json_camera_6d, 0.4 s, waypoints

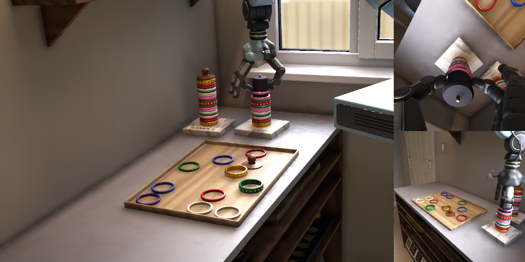R 225 -152 1926, 8 94 33, -99 12 -11, 52, tips 0 -39 163, 30 95 176, 0 36 166, -30 97 176. Camera 671, -8 -94 -33
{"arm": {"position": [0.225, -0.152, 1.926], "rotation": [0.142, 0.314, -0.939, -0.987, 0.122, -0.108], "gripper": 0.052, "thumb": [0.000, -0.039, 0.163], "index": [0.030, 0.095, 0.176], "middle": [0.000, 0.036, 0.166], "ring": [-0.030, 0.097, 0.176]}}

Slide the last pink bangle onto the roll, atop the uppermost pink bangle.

{"arm": {"position": [0.225, -0.143, 1.929], "rotation": [0.143, 0.316, -0.938, -0.987, 0.119, -0.111], "gripper": 0.051, "thumb": [0.000, -0.039, 0.164], "index": [0.030, 0.095, 0.176], "middle": [0.000, 0.036, 0.167], "ring": [-0.030, 0.097, 0.176]}}
